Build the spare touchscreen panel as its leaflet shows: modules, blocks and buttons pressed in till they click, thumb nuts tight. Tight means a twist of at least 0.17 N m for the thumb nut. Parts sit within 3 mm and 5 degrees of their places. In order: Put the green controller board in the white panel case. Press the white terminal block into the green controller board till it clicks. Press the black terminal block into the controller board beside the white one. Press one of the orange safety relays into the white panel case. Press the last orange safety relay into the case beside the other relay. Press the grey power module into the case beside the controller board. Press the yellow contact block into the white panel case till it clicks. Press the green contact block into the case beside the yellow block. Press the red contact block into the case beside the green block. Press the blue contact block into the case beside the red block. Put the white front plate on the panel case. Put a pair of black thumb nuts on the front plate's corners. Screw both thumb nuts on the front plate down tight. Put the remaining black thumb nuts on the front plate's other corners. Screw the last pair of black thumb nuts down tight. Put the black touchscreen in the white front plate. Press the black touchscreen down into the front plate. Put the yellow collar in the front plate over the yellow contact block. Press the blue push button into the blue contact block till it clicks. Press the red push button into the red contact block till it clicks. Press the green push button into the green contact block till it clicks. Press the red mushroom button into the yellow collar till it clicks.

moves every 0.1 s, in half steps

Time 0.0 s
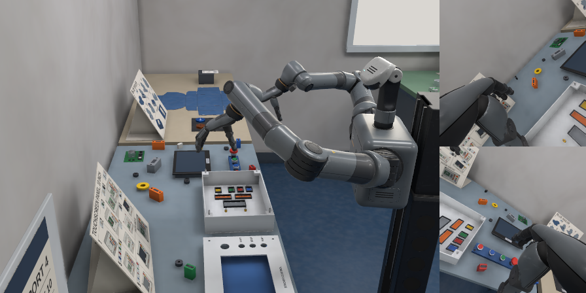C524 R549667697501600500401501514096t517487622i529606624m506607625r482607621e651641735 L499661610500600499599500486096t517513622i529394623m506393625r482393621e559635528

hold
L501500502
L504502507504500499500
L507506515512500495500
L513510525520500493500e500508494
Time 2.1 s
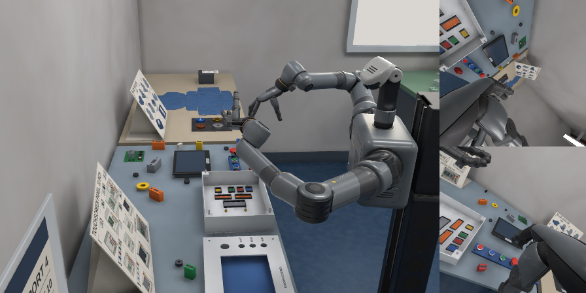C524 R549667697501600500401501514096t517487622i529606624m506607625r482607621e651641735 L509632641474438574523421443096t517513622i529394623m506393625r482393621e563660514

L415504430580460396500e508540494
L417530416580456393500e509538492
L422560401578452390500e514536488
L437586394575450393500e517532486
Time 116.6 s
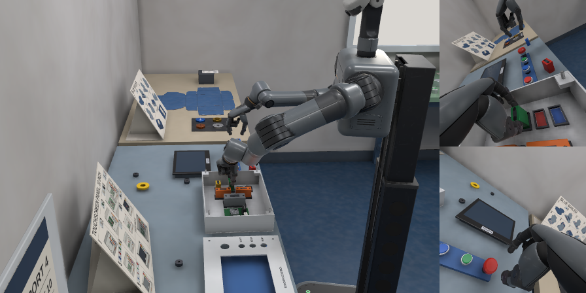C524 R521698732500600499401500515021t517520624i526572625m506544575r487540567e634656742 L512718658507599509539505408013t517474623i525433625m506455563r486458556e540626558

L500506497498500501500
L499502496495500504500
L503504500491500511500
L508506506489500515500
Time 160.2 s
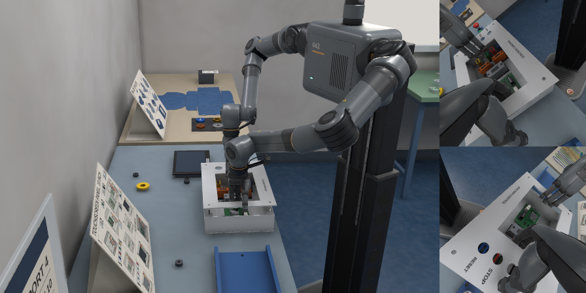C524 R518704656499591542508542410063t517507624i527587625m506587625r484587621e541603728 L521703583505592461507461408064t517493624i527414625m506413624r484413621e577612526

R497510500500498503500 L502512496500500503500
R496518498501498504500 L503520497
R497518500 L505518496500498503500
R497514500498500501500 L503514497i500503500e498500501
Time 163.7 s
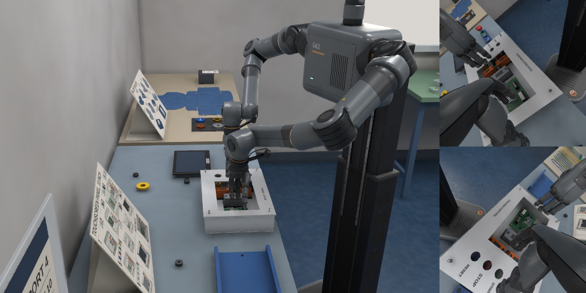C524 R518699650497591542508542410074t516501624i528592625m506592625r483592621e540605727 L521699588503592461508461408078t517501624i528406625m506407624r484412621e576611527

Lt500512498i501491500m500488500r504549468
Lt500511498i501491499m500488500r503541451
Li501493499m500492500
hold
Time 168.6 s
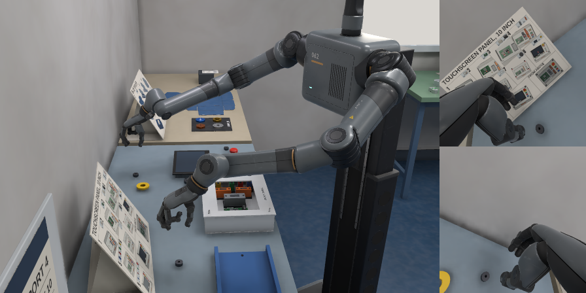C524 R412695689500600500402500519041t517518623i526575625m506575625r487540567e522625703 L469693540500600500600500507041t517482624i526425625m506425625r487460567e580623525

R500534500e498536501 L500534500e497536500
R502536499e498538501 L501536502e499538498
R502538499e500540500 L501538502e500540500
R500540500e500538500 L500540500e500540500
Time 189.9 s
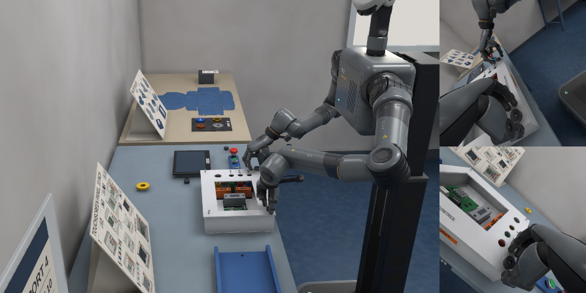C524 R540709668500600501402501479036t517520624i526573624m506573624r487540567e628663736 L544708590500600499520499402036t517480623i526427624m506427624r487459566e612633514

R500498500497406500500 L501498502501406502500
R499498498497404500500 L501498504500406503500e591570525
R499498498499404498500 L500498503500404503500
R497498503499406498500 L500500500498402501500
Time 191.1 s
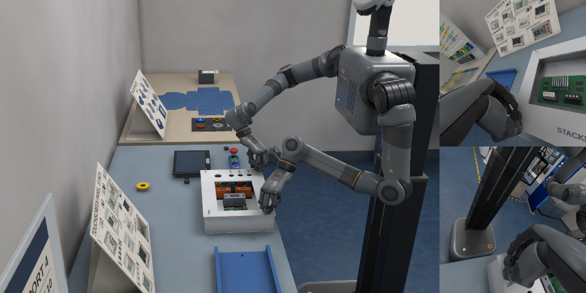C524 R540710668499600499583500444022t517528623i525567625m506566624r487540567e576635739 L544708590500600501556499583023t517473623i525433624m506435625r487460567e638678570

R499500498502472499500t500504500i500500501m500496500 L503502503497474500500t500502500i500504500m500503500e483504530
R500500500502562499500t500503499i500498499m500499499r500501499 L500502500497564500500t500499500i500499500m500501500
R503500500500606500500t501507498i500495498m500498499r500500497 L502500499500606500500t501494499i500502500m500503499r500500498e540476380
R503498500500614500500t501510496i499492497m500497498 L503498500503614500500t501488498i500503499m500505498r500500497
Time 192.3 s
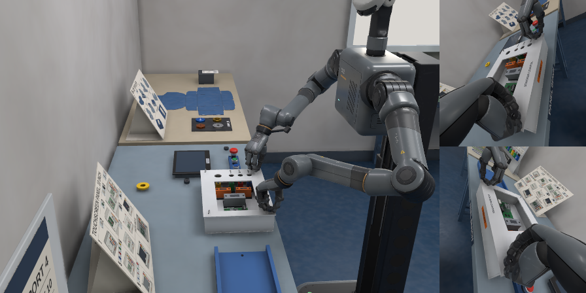C524 R540710668501600500428501430015t516530623i525564624m506561623r487541559e616647750 L544709591500600499568499426016t516471623i525438624m506439624r487459559e626642516

R499498496498596501500 L497498500503594497500
R497498497500598503500r500501499 L497498500503596497500e416464503
R497498497501602502500 L497496503503602500500t501488497r500499499
R497498497501608502500t503513497r500501499 L498496504504610499500
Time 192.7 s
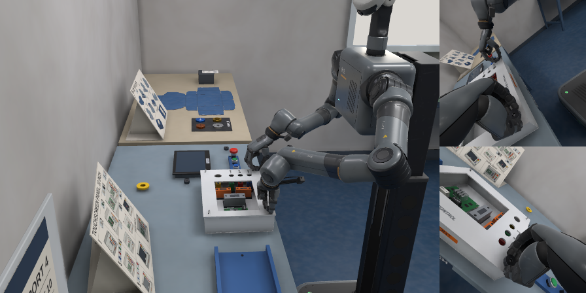C524 R540710668501600499400501498016t516530623i525564624m506561623r487542557e631667729 L544709590499600499501499400016t518470623i525437624m506439624r487458557e608633515

R497498497501614502500 L498496504503614497500
R497498497501618502500t502508498i500497499m500499500e483550358 L500496506502618499500t500492498i500503499m500503499
R496498498501616502500t501502499i500499500m500499500 L500496506502618499500t500498500i500501500m500501500
R497498497501602502500t501499500i500501500m500501500r500500501 L500496506500602497500t500501500i500499500m500499500
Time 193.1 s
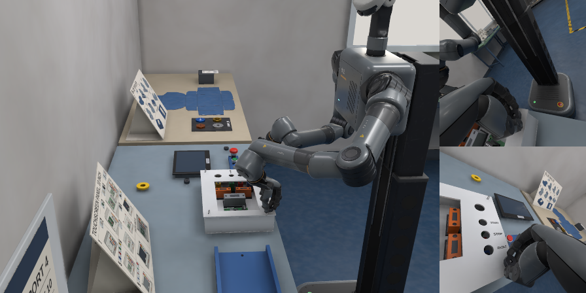C524 R540710668500600499434501575017t515529623i525564624m506561623r486542556e630678699 L544709590499600501424500435017t518471623i525437624m506439625r486458556e590637526

R499498496502558499500t501500500i500502500m500502500 L500496506499558498500t500501500i500498500m500498500
R497498497502518499500t501499500i500503500m500502500 Lt500501500i500498500m500497500
R500498500t501499500i500503500m500502500 L501498502497504500500t500502500i500498500m500497500
Rt501494500i501507500m500508500r500499502 Lt499507500i501493500m500491500r500501503
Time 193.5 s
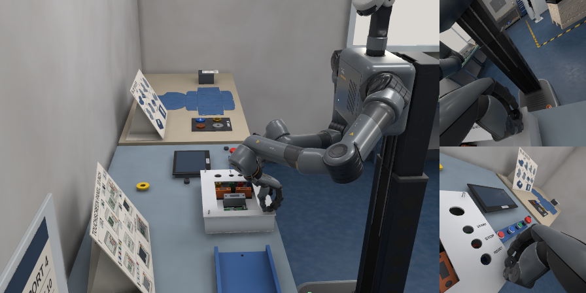C524 R540709668500600500456500590022t516527623i525567624m506564623r486543557e627679689 L544708591500600500410500457022t518474624i525434624m506436625r486458556e585637530

Rt501493500m500509500r500499505 L500500503500500500500t499508499m500491500r500502506
Rt501495500m500507501r500499505 Lt499505500r500502507
Rr500499506 Li500498500r500501506
R500498500500486500500r500499505 L500498500500486500500t500499500r500500504
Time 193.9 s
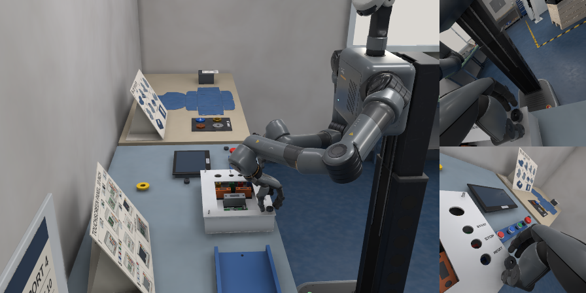C524 R540709668500600500456500590035t517521623i526572624m506573624r487541563e627679689 L544708591500600500410500457037t517480624i526428624m506427625r487460564e584637530

R500496503500442500500e519494573 L500496500500442500500t500499500r500500503
R501496502500402500500 L502494499500402500500
R504498502500386500500r500500501 L502496499500386500500e580482440
R503498500500384500500 L500498497498384501500
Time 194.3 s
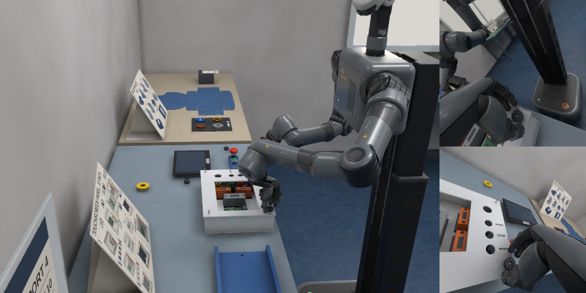C524 R540709668500600501412500547035t517520623i526573624m506573624r487540566e632675711 L544708591500600500452500412036t517480624i526427624m506427625r487460566e596635521

R500498500500390500500e498444635 L500500497498388501500
R498500501500394500500 L499502498500394500500
R497500500497400500500 L500502500501400502500e585512481
R499498498497404500500 L501500502501404502500e592540498
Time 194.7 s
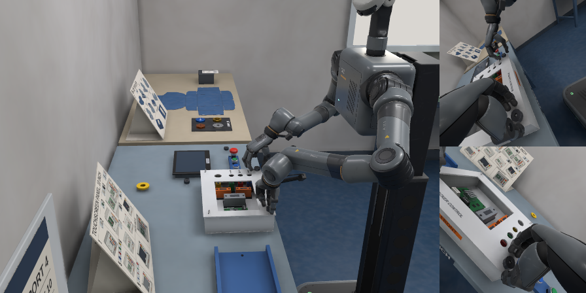C524 R540709668500600501405501468035t517520623i526572624m506573624r487540567e627662738 L543708590501600499531499405036t517480624i526427624m506427625r487460566e614633514

R500498500497406500500 L503498500500406503500
R500500500499404498500 L501498502500404503500e593584539
R498500501499406498500 L501500502500404503500
R497498503499408498500e401412525 L500500500498404501500
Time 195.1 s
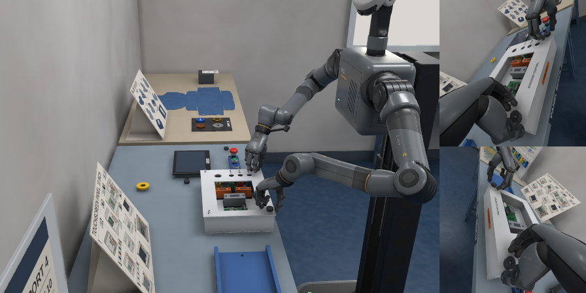C524 R540709667500600501451501413035t517520623i526572624m506573624r487540567e608640753 L544707591501600501586500448036t517480624i526427624m506427625r487460567e633650521

R497498503499408498500i500501500 L499500498498404501500m500501500
R498498501499402498500t500506500i500495500m500494500 L502502499496400501500t500494500i499506500m500506500
R499496498500392497500t500511500i499489500m500489500 L502502499496392501500t500489500i499510500m500511500
R500498497500386497500t500503500i500499500m500499500 L501500502497386500500t500496500i500501500m500502500e495570634
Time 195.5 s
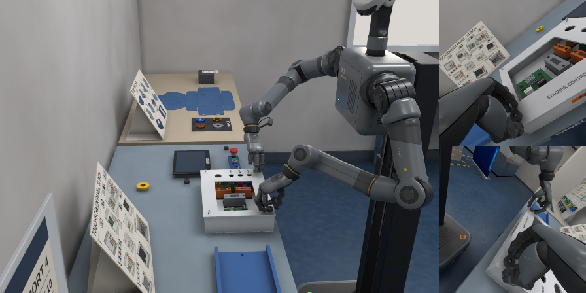C524 R540709668499600501524501403026t517525623i525568624m506568625r487540567e590632750 L544708590500600501597500523026t517475624i525432625m506432625r487460567e643670545

R500500497500382497500t500507499i500498500m500497499r500500498 L501500502497382500500i500501500m500501500
R499500496500382497500t500498500m500497500r500499500 L500502503497382500500t500501500i500502500m500501500e458540634
R499500496502384499500t500503500i500496500m500496500r500500499 L500502503496386498500t500495499i500505499m500505499r500500499
R500500497502446499500t501507498i500495499m500496499r500500498 L501500502496446498500t500498500i500502500m500503500r500500501
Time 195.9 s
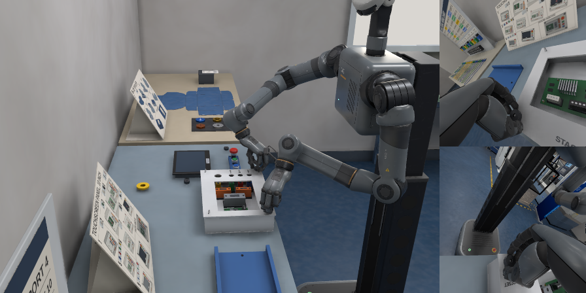C524 R540710668499600499590500457020t517528623i525566624m506564624r487540566e573636736 L544708590500600501544499590022t517473624i525435624m506435625r487460566e635679574

R500500500502540499500t501512497i499493499m500495498r500500497 L501500502497540500500r500500501
R503500500500598500500i499493498r500500497 L504500499500598500500t500495499i500502500m500502499r500500499e541480387
R503500500500614500500i499491498m500496499r500500497 L504500499501614502500t501489497i500505499m500504498r500500497
R502500499499614498500t502510498m500496499r500500497 L502500499501616502500t501487496i500506498m500505497
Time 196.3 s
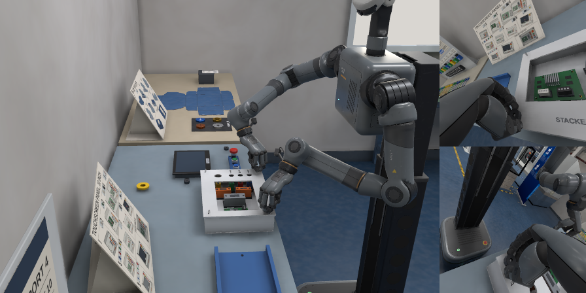C524 R540710668500600501555501416016t516530623i525565624m506561624r487540562e583635745 L544708590500600500584500554018t517470623i525436625m506437624r487460565e641675557

R500500500498612501500r500500497 L499500498503612500500t501490497m500504498r500500497e509436367
R500502500498608501500t503511497i499493498m500497499r500500497e582494541 L497498500503608500500t500490497i499508498m500505499r500500497
R502500499496602501500e590524524 L498498501503602500500i499507498r500500497
R500500497497598503500 L498498501503598500500r500500497
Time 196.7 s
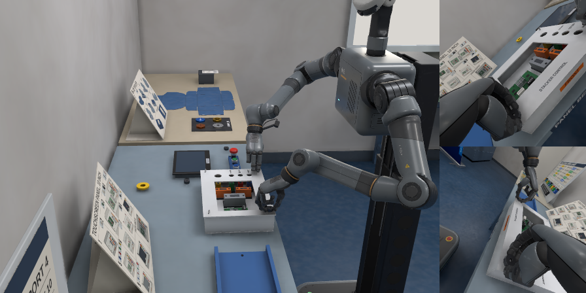C524 R540710668501600501477501403016t516530623i525564624m506560624r487540559e601635754 L544708590500600500597500475016t517470623i525437624m506438624r487460562e639659530

R500500497498596501500m500498499r500501499e600576482 L498498501503598500500
R500500497498596501500 L498498501503598500500t501489497r500499497
R500500497498596501500 L498498501503596500500
R500500497500596503500t503512497i500494499r500501499 L497498500502594499500e408428478
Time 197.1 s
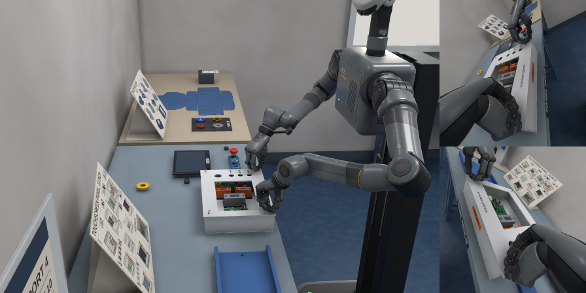C524 R540710668501600500418501443016t516529623i525564624m506560623r487541558e622654746 L544708591500600499555500416016t516471623i525438624m506439624r487459558e621637514

R497500497500596503500 L497498500502594499500t502488497i500505499r500499498
R497500497501602502500 L497498503503602497500
R497500497501610502500 L497498503503610497500
R497500497501614502500e505560363 L498498504503614497500
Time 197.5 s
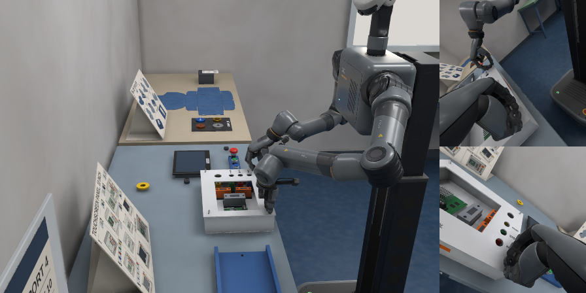C524 R540710668500600500401501517016t516529623i525563625m506560623r487542557e634672720 L544709590499600499482499402016t518470623i525437624m506439624r487458557e603633517

R497500497500616500500t503509498i500496499m500499500r500501500e481546365 L500496506502618499500t500492498i500504499m500502499r500499500
R497498497500618500500t501503500i500499500r500501500e454530382 L500496506502618499500t500498500i500501500m500501500r500499500
R499498498501606502500t500499500i500501500m500501500r500499500 L500498506500606497500t500501500i500499500m500499500r500501500
R500498497503562500500t500499500i500502500r500499500 L500496506499564498500t500501500i500499500m500498500r500501500
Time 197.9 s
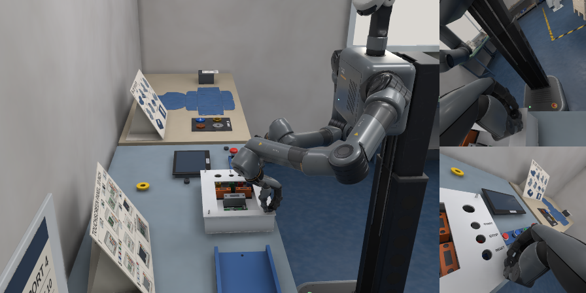C524 R540710668500600499448500585018t515528624i525564625m506561624r486542557e628679694 L544709591500600501414500449018t518472623i525436625m506439624r486458556e586636528

R502498499502522499500t500499500i500503500m500502500 Lt500502500i500498500
R502498499t500498500i500503500m500502500 L503498503500504500500t500502500i500498500m500497500
R502500499500500500500t501494500i501507500m500508500r500500502 L503500500t499506500i501494500m500492500r500500502
Rt501493500i501507500m500509500r500499505e496502508 Lt499508500i501493500m500491501r500501505
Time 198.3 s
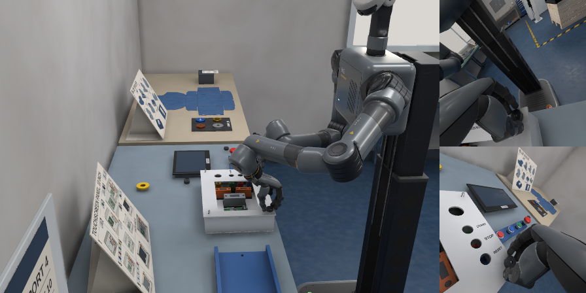C524 R540709668500600500456500590025t515525624i525568625m506565624r487542557e626679691 L544708591500600501410500457026t518475624i525432625m506434624r487458557e584636530

R500500500t501496500r500498506 Lt499506500r500502506
Rr500499506 Lt499502500m500497500r500501506
R500498500500488500500m500502501r500500505 L500498500500490500500t500499500r500500505
R498496501500446500500 L500496500498446501500m500499500
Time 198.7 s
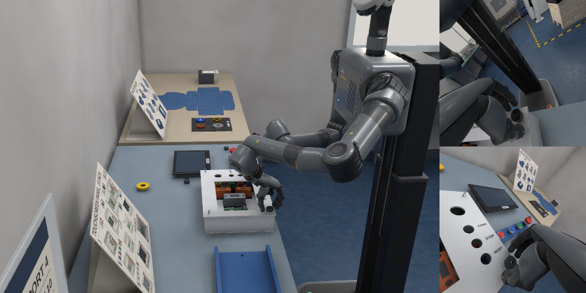C524 R540709668500600500453500588035t516521624i526573625m506572624r487540565e626679693 L544708591500600500411500454037t517480624i526427625m506428624r487460564e585636530

R500496503500404500500 L500496500498404501500r500500502
R503496503500388500500e526466637 L502496499500386500500
R504498502500386500500 L502498499500384500500r500500501
R502498499500388500500 L499500498500388500500
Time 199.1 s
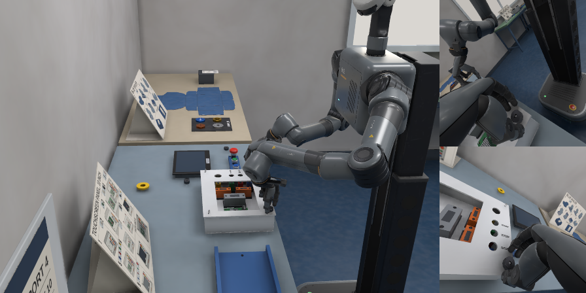C524 R540709668500600501404500529036t516521624i526573625m506573625r487540566e631672719 L544708591500600499471499404036t517479624i526427625m506427625r487460566e601634519

R499498498498392501500e482428625 L499500498500394500500
R499500498497398500500 L499500498500398503500e583504477
R498498501499404498500 L498498501500404503500e589532494
R500498500499406498500 L503498503501406502500
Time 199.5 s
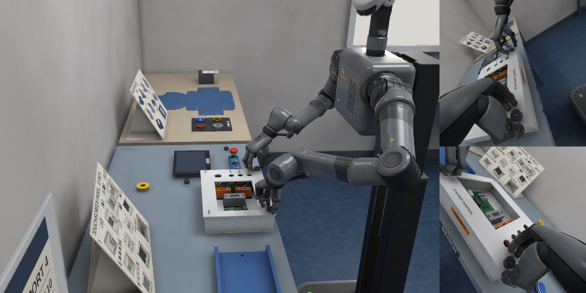C524 R540709668500600501412501453036t516521624i526573625m506573625r487540566e623655744 L544708590501600499546499411036t517479624i526427625m506427625r487460567e618635514

R500500500497406500500 L503500503500406503500e593584537
R498498501497406500500 L500500500500404503500
R495498504499406498500 L499500498500402503500
R495498504500408500500e411440499 L499500498497404503500
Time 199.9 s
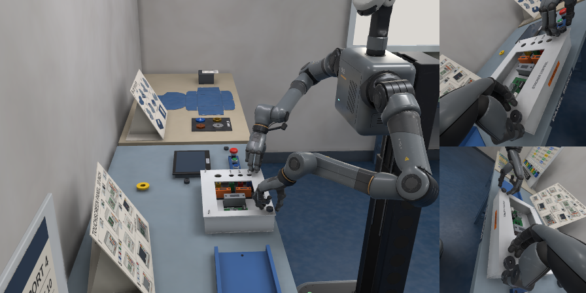C524 R541709668500600501466501406036t516521624i526573625m506573625r487540566e602633755 L544707590501600501593500464036t517479624i526427625m506427625r487460567e637655526

R496498501500406500500t500506500i499494500m500494500 L500500500496402501500t500494500i499506500m500506500
R500498497500396497500t500511500i499489500m500489500 L501500502497396500500t500489500i499511500m500511500
R500496497500388497500t501505499i500498499m500497499 L501500502497390500500t500496499i500503499m500502499
R499498496500386497500t500501500i500498500m500498500 L501500502496386501500t500499500i500502500m500502500e479554630
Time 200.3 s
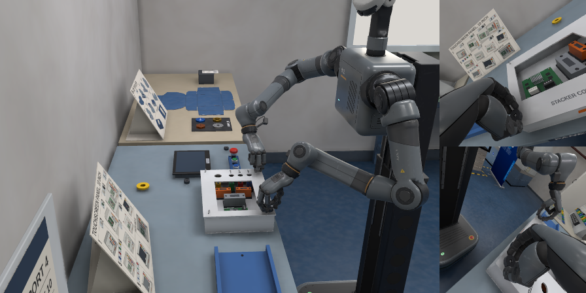C524 R540709668499600501542501409020t517528623i525566625m506565625r487540566e585632748 L544708590501600501591499541021t517472624i525435625m506435625r487460567e642673552

R499500496500384497500t500501500i500499500m500499500 L500500503496384501500i500501500m500501500
R499500498500384497500t500504499i500495499m500496499 L500502503497384500500t500495499i500505499m500505499r500500499
R499500498502428499500t501509498i499494499m500494498r500500497 L500502503499430498500t501490498i499507499m500506498r500500497
R500502497502520499500t501512497i499493499m500494498 L501500502499522498500t500501500i500501500m500501500r500500501e504498473
